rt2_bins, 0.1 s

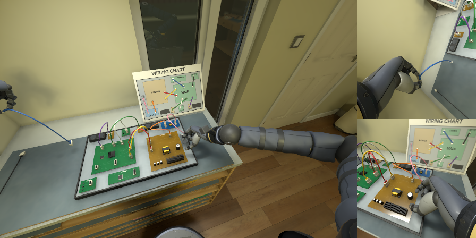R 482 -79 100, -10 58 -81, 98 18 0, 21, tips 15 22 124, 15 72 125, 7 44 74, -10 41 66, -21 39 60. L 520 518 338, 2 42 -91, -95 30 11, 7, tips 14 -32 124, 16 -63 126, 7 -45 63, -11 -42 56, -22 -42 51. Base. Camera 130 -8 625, 70 -8 -71, -11 -99 0

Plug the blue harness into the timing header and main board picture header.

0 128 128 128 128 128 128 200 128 128 128 128 128 128 128 128 128 128 128 128 128 128 128 121 113 135 125 126 128 255 128 128 128 128 128 128 128 128 128 128 128 128 128 128 128 128 128 128
